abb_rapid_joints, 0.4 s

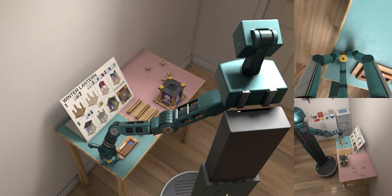R joints -80 40 39 37 -56 115, 116 540 16, 0 0 -100, 65 -76 0, 20, tips 0 -17 153, 17 10 153, -16 10 153. Torso joints 720. Base. Camera -639 432 1469, 62 -7 -78, -10 -99 1
MoveAbsJ [-80.4,39.6,38.8,36.7,-56.2,114.9], vmax, fine, tool0;
g_MoveTo 20.4;
Set_thumb [0.0,-17.2,152.7];
Set_index [16.7,9.6,152.6];
Set_middle [-16.5,9.5,152.7];
Set_torso [719.8];
Set_base [0.0,0.0,0.0];

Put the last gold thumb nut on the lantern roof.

MoveAbsJ [-80.3,37.8,46.3,34.6,-60.9,118.8], vmax, fine, tool0;
g_MoveTo 4.5;
Set_thumb [0.0,-4.9,146.3];
Set_index [0.2,0.2,143.2];
Set_middle [-0.5,0.3,143.8];
Set_base [0.2,0.0,0.0];
